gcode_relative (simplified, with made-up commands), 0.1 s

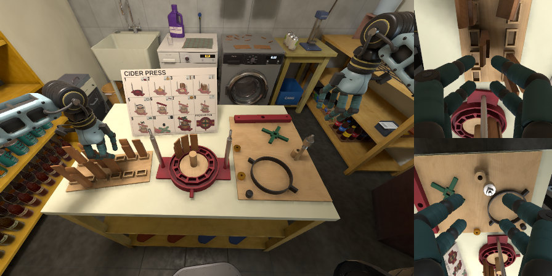R 499 -449 1104, 0 1 -100, -99 15 1, 45, tips 19 -30 131, 19 30 131, -19 30 131, -19 -30 131. L 504 295 986, 0 0 -100, 100 1 0, 18, tips 19 17 131, 19 -17 131, -19 -17 131, -19 17 131. Base. Head -6 48. Camera 132 -9 1426, 67 -7 -74, -11 -99 0

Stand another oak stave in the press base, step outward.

T1 G91 G1 X0.0 Y0.0 Z0.0 A0.0 B0.0 C0.0 S44.6
T2 G91 G1 X0.1 Y-0.7 Z-6.5 A0.0 B0.0 C0.0 S7.2
